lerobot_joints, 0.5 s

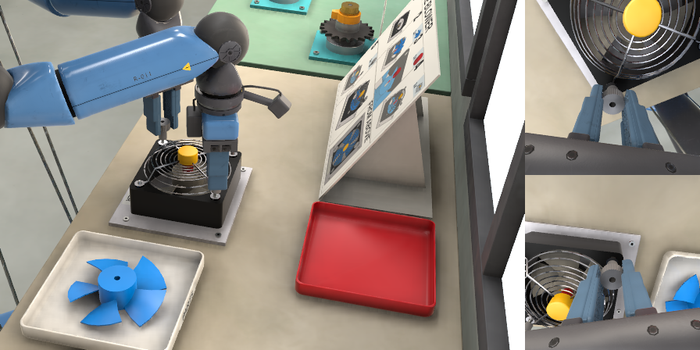R joints -20 0 104 0 -104 -166, 411 -92 101, 0 0 -100, 11 -99 0, 25. L joints -35 -11 115 0 -104 167, 314 51 102, 0 0 -100, -75 -66 0, 25. Torso joints 803. Base. Camera 435 -988 746, 4 81 -58, 100 -1 6
{"right_j1.pos": -20.5, "right_j2.pos": 0.0, "right_j3.pos": 104.0, "right_j4.pos": 0.1, "right_j5.pos": -103.9, "right_j6.pos": -165.9, "right_grip.pos": 26, "left_j1.pos": -35.2, "left_j2.pos": -10.8, "left_j3.pos": 114.9, "left_j4.pos": -0.1, "left_j5.pos": -103.8, "left_j6.pos": 166.6, "left_grip.pos": 26, "t1.pos": 802.6, "forward.pos": 0.0, "left.pos": 0.0, "turn_left.pos": 0.0}

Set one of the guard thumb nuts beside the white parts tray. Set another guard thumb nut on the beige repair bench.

{"right_j1.pos": -12.3, "right_j2.pos": 0.9, "right_j3.pos": 106.0, "right_j4.pos": 0.2, "right_j5.pos": -106.8, "right_j6.pos": -137.0, "right_grip.pos": 1, "left_j1.pos": -23.3, "left_j2.pos": -13.4, "left_j3.pos": 119.3, "left_j4.pos": 0.0, "left_j5.pos": -105.7, "left_j6.pos": 124.6, "left_grip.pos": 0, "t1.pos": 802.5, "forward.pos": -0.2, "left.pos": 0.2, "turn_left.pos": 0.0}
